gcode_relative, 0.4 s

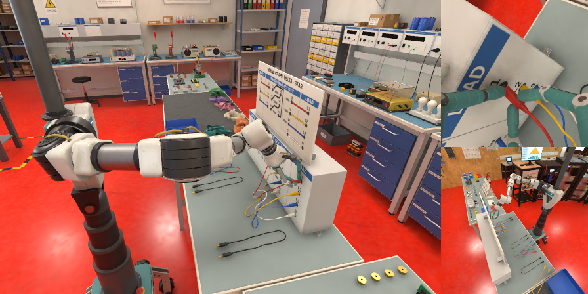R 777 -192 1030, 60 0 -80, -80 1 -60, 16, tips 0 -20 200, 10 5 196, -11 4 197. Base. Camera 285 -882 1619, 24 85 -48, 96 -27 -1

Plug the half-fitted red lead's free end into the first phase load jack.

G91 G1 X1.5 Y-0.6 Z0.4 A-0.7 B-9.3 C-0.4 S6.8
M100 (thumb) 0.0 8.9 -3.0
M100 (index) 12.3 3.2 5.5
M100 (middle) -12.6 3.5 5.8
